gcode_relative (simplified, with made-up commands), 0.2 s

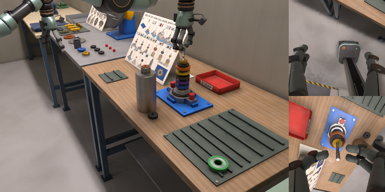R 661 -340 228, -1 0 -100, -100 -8 1, 34, tips 0 -26 129, 12 26 130, -12 26 130. L 458 259 180, 0 0 -100, 0 -100 0, 126, tips 0 75 145, 12 -74 147, -12 -74 147. Base. Camera -168 -852 550, 66 58 -48, 64 -76 -3

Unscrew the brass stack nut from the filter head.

T1 G91 G1 X-0.1 Y0.0 Z-23.5 A0.0 B0.0 C-0.7 S33.4
T1 M100 (thumb) 0.0 -5.3 1.6
T1 M100 (index) 0.0 3.2 1.9
T1 M100 (middle) 0.0 3.2 1.9
